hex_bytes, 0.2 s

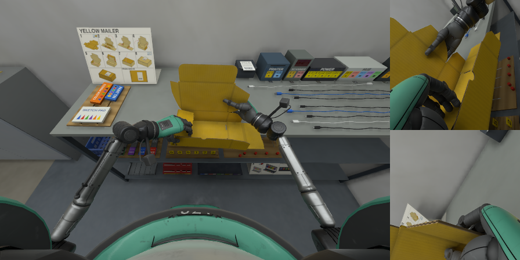R 132 367 428, -96 -14 25, 21 25 94, 0, tips 16 41 124, 22 53 121, 1 57 127, -14 61 123, -27 67 110. L -49 439 292, 25 94 25, -82 34 -46, 39, tips 15 -20 124, 21 -74 125, 4 -75 125, -13 -69 122, -27 -71 109. Base. Head 0 50. Camera 1360, 0 80 60, 100 0 0

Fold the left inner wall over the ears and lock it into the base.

800800800800800800FFF8008008008008008008008008008008008008008008007E28247F978583D8A861280488680080077F8018007948008007618017FF750802800800800800800
